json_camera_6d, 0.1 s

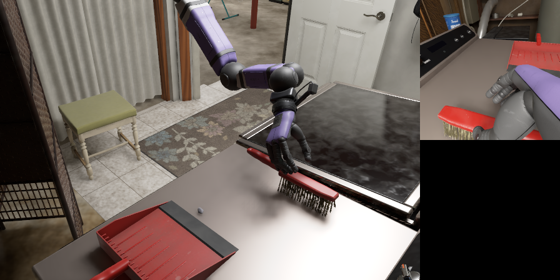R 228 57 901, 49 87 1, -71 40 -58, 49, tips 15 15 122, 21 80 122, 4 79 122, -12 80 120, -28 81 106. Base. Camera 669, 0 -82 -57
{"arm": {"position": [0.228, 0.057, 0.901], "rotation": [0.511, -0.273, -0.815, -0.709, 0.401, -0.579], "gripper": 0.049, "thumb": [0.015, 0.015, 0.122], "index": [0.021, 0.080, 0.122], "middle": [0.004, 0.079, 0.122], "ring": [-0.012, 0.080, 0.120], "little": [-0.028, 0.081, 0.106]}, "base": [0.000, 0.000, 0.000]}

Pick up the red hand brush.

{"arm": {"position": [0.229, 0.069, 0.907], "rotation": [0.510, -0.274, -0.815, -0.710, 0.401, -0.579], "gripper": 0.045, "thumb": [0.015, 0.018, 0.121], "index": [0.021, 0.079, 0.123], "middle": [0.004, 0.079, 0.122], "ring": [-0.012, 0.079, 0.120], "little": [-0.028, 0.081, 0.106]}, "base": [0.000, 0.000, 0.000]}
